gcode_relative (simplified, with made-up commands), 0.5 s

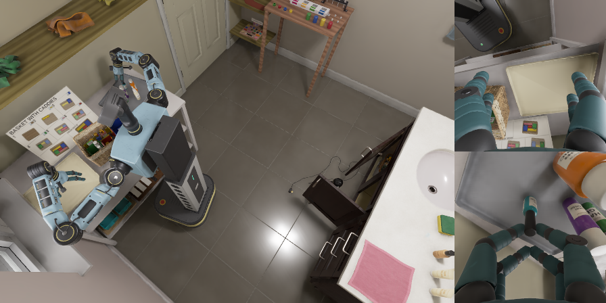R 589 -477 878, 27 21 -94, -63 78 0, 10, tips 18 -13 130, 19 14 130, -19 6 127, -19 -6 127. L 346 314 1022, 4 -3 -100, 50 87 0, 112, tips 19 66 131, 19 -66 131, -19 -66 131, -19 66 131. Base. Camera -587 424 2210, 17 -41 -90, -94 -33 -3

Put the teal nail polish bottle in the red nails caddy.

T1 G91 G1 X-4.1 Y12.0 Z95.7 A0.0 B0.0 C0.0 S0.0
